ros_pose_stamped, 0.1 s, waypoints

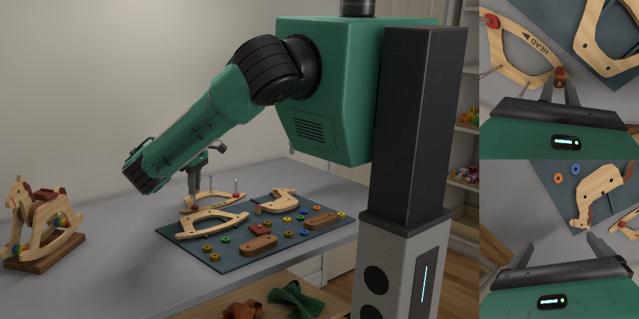R 446 -302 176, 0 1 -100, 36 93 1, 110. L 585 67 74, 0 0 -100, -47 88 0, 22. Base. Camera -684 951 673, 73 -61 -31, -64 -77 2
right_pose: {position: {x: 0.4459, y: -0.3023, z: 0.1762}, orientation: {x: 0.182, y: 0.983, z: 0.003, w: 0.002}}
right_gripper: {position: 0.1100}
left_pose: {position: {x: 0.5848, y: 0.0674, z: 0.0742}, orientation: {x: -0.244, y: 0.970, z: -0.001, w: 0.001}}
left_gripper: {position: 0.0222}
base: {forward: 0.0000, left: 0.0000, turn_left: 0.000}

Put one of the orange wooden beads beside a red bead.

right_pose: {position: {x: 0.4458, y: -0.3021, z: 0.1759}, orientation: {x: 0.181, y: 0.983, z: 0.001, w: 0.002}}
left_pose: {position: {x: 0.5846, y: 0.0676, z: 0.0617}, orientation: {x: -0.246, y: 0.969, z: 0.002, w: 0.004}}
left_gripper: {position: 0.0123}
base: {forward: 0.0002, left: -0.0001, turn_left: 0.000}
